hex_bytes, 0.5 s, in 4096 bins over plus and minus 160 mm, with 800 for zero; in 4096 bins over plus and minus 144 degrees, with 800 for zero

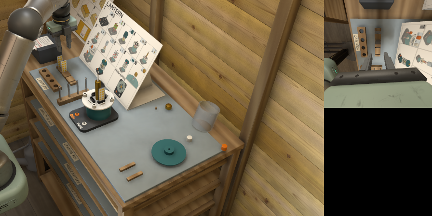R -327 938 1405, 0 100 0, 76 0 65, 34. Camera 1100, 5 66 75, 100 -8 0

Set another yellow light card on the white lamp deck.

8B97FEA94802804840B0F
